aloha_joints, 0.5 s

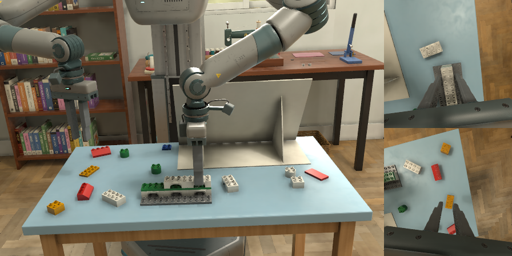R joints 60 43 -89 118 -119 83 88, 474 -191 138, 0 0 -100, -21 -98 0, 30. L joints 69 33 -108 95 68 -64 -11, 553 174 59, 0 0 -100, 99 15 0, 41. Torso joints 845. Base. Camera 1476 336 557, -92 -17 -36, -17 98 -5
[1.211, 0.570, -1.880, 1.660, 1.184, -1.114, -0.193, 0.32, 1.050, 0.748, -1.551, 2.054, -2.072, 1.456, 1.539, 0.23, 0.845, 0.000, 0.000, 0.000]

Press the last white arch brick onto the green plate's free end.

[1.307, 0.647, -1.956, 1.780, 1.213, -1.097, -0.577, 0.36, 0.751, 0.847, -1.546, 2.263, -2.375, 1.471, 2.295, 0.23, 0.844, 0.000, 0.000, 0.000]
